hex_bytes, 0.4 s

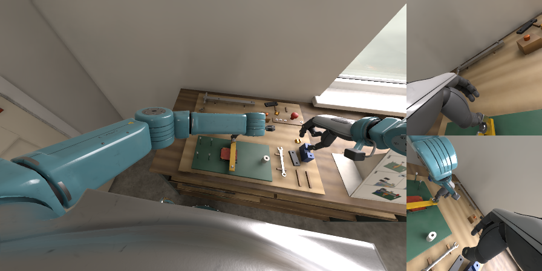R 345 388 227, 0 100 0, -18 0 98, 19, tips 15 23 124, 15 71 126, 7 43 74. L 134 523 350, 0 100 0, 29 0 -96, 32, tips 8 -25 123, 24 -72 125, 6 -72 125. Base. Camera 588, 0 84 53, 100 0 0

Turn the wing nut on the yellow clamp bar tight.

800800800800800800CC680080080080080080080080080080F90D7FD800800800A518488277FD800800800800800800800800800
